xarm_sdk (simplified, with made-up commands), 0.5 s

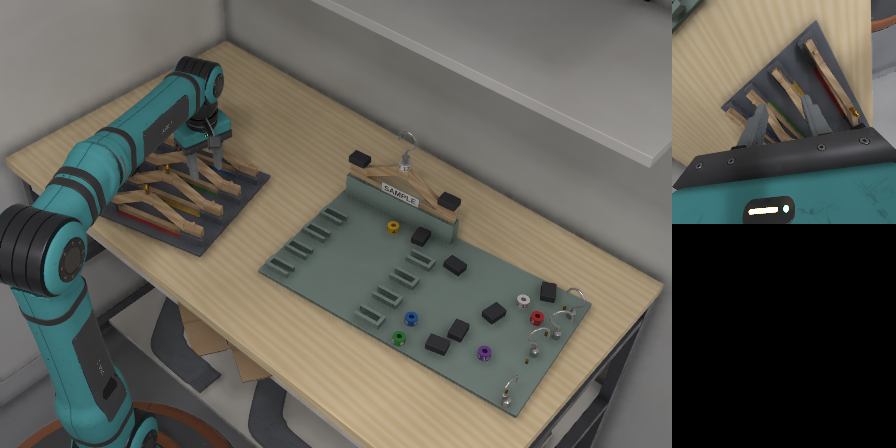R 543 79 151, 0 1 -100, -90 43 0, 47. Camera -612 -798 1376, 65 32 -69, 46 -89 3
arm.set_servo_cartesian([543.3, 79.2, 150.6, -180.0, 0.5, -115.3])
arm.set_gripper_position(363)

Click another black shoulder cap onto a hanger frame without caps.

arm.set_servo_cartesian([550.1, -66.3, 149.1, -180.1, 0.0, -128.2])
